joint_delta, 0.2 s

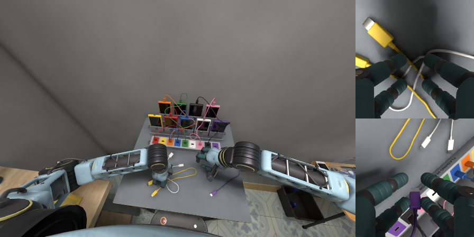R joints 46 58 -73 138 50 -64 18, 357 -76 105, 26 41 -87, 44 75 49, 14, tips 19 -15 131, 19 15 131, -19 14 133, -19 -13 132. L joints 29 39 -68 127 42 -98 -117, 291 98 20, 0 0 -100, 98 -20 0, 19, tips 19 18 131, 19 -18 131, -19 -18 131, -19 18 131. Torso joints 744. Base. Camera 131 9 622, 66 8 -75, 13 -99 0

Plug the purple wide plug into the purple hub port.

R596427472429514365337501i500500500m498490497r499512496 L499500499500499501500499t500500500i500500500m500498501r500500500 B500500500
